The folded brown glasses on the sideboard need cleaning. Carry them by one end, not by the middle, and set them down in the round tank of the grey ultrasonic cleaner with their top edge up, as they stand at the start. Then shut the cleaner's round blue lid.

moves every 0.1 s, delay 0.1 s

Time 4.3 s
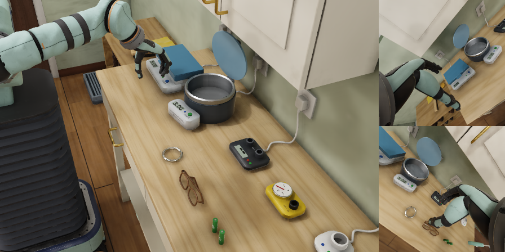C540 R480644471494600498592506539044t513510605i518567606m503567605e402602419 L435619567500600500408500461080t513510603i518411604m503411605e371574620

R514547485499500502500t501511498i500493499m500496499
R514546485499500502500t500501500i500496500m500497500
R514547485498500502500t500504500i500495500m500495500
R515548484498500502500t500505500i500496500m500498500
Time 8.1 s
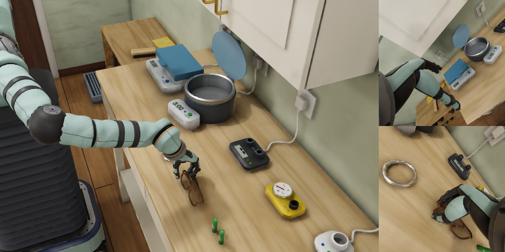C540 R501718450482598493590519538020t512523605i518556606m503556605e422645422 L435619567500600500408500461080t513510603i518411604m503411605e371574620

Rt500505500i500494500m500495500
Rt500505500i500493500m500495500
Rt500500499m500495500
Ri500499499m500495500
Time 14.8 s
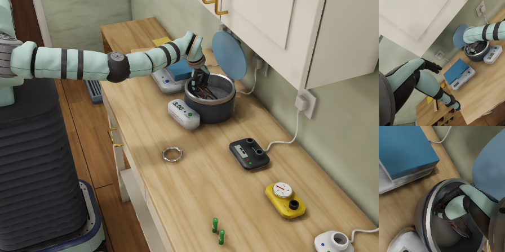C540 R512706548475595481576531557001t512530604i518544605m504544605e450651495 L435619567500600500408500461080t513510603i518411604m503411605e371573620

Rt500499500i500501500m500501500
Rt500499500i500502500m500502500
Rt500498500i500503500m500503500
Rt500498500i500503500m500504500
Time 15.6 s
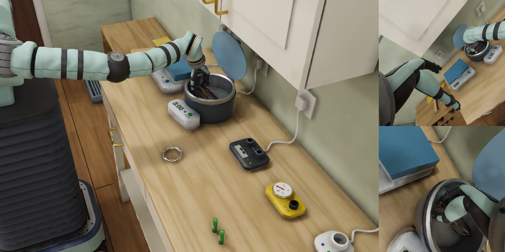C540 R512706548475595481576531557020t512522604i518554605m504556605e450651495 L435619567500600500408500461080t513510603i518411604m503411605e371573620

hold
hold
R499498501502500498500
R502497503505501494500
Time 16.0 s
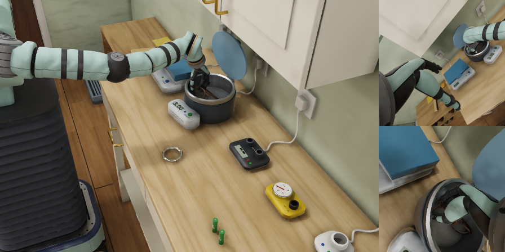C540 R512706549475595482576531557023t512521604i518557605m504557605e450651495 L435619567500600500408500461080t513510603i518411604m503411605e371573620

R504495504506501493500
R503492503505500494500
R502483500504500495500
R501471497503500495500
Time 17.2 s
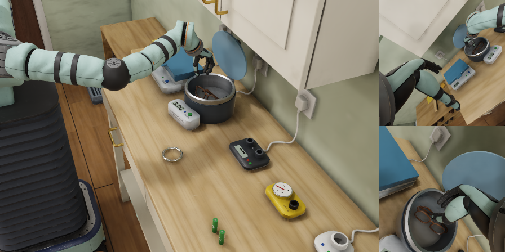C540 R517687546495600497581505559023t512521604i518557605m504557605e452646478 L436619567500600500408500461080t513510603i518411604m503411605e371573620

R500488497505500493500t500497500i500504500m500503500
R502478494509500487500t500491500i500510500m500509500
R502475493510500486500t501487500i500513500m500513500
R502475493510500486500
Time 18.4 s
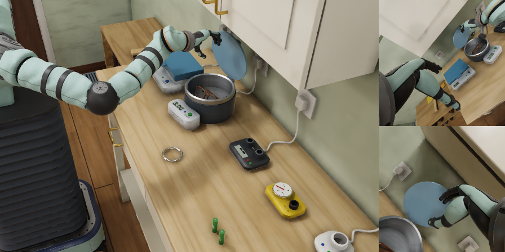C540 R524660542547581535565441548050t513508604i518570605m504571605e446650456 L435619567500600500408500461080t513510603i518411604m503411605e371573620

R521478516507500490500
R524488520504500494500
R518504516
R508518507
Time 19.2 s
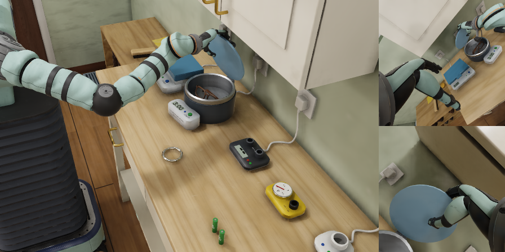C540 R529663546554574539560433544050t513508604i518570605m504571605e447657463 L435619567500600500408500461080t513510603i518411604m503411605e371573620

R473528482
R473528483
R473527482
R473527482e480517478
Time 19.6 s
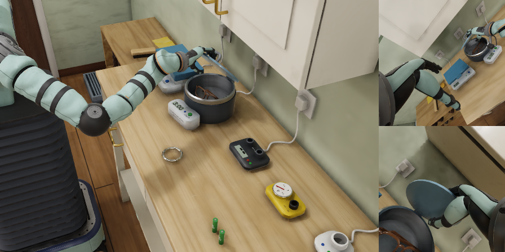C540 R518675538553576538562435545050t513508604i518571605m504571605e439666452 L435619567500600500408500461080t513510603i518411604m503411605e371573620

R476529485
R480530488
R485528491
R489524494i499499500m499500500
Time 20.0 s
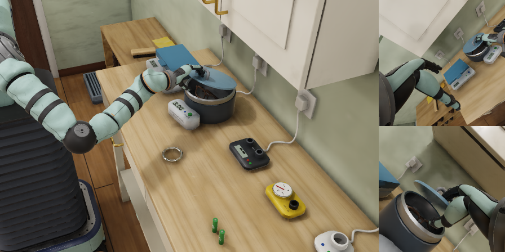C540 R509688531552576538562435545050t513508604i518571605m504571605e430674444 L435619567500600500408500461080t513510603i518411604m503411605e371574620

R493519496i499499501
R495515498
R497511499
R498506500m500500501
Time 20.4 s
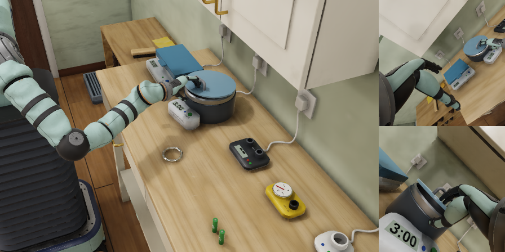C540 R506697529552576538562435545050t513508604i517571606m503570605e425680443 L435619567500600500408500461080t513510603i518411604m503411605e371574620

R499504500
R499503500
R499501501m500502500
R499500501
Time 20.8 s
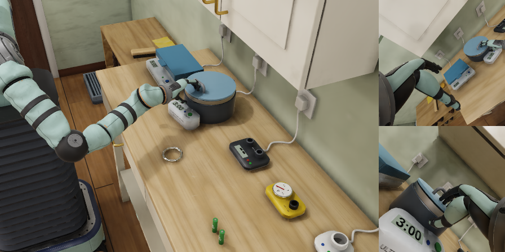C540 R506699529552576538562435545049t513508604i517570606m503569606e424682444 L435619567500600500408500461080t513510603i518411604m503411605e371574620

R499500501
R499500501
hold
hold
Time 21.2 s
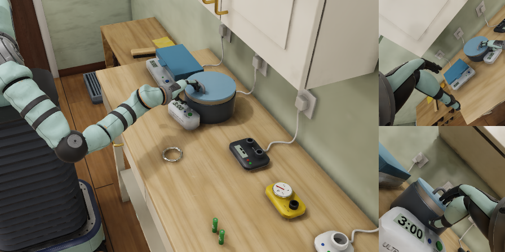C540 R506700529552576538562435545050t513508604i517570606m503570606e423682444 L435619567500600500408500461080t513510603i518411604m503411605e371574620

R494494497499499500500m501502499
R489488493
R488478491501495499500
R488470490503491497500m500499500
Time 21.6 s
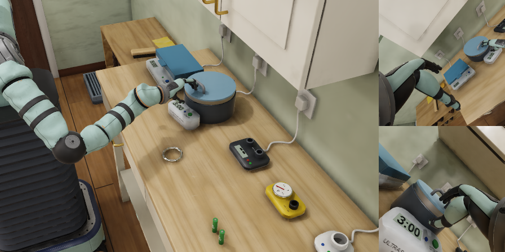C540 R503697527552576539561435546050t513508604i517570606m504572605e423681441 L436619567500600500408500461080t513510603i518411604m503411605e371574620

R488463489505488495500
R489459488506487494500
R490462490505487494500
R492468492504489495500
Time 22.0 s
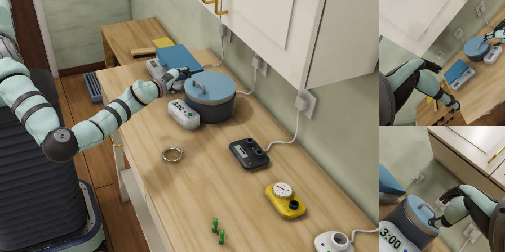C540 R499681522549569553547428550050t513508604i517570606m504571605e422668430 L435619567500600500408500461080t513510603i518411604m503411605e371574620

R495480496
R497492500501498499500
R499498501501499500500
hold
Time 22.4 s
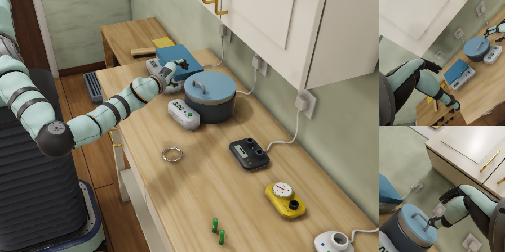C540 R497674521547566558541425552050t513508604i517570606m504571605e422660426 L435619567500600500408500461080t513510603i518411604m503411605e371574620

hold
hold
hold
hold
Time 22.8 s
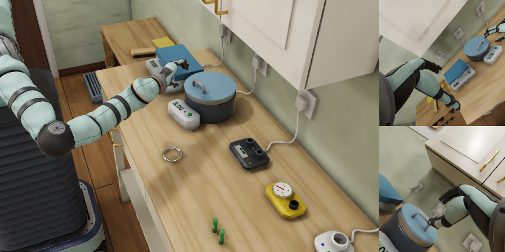C540 R498675521547566559541425552050t513508604i517570606m504571605e422660426 L435619567500600500408500461080t513510603i518411604m503411605e371574620

hold
hold
hold
hold
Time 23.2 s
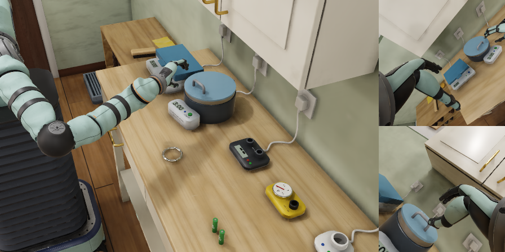C540 R498675521547566559541425552050t513508604i517570606m504571605e422660426 L435619567500600500408500461080t513510603i518411604m503411605e371574620

done
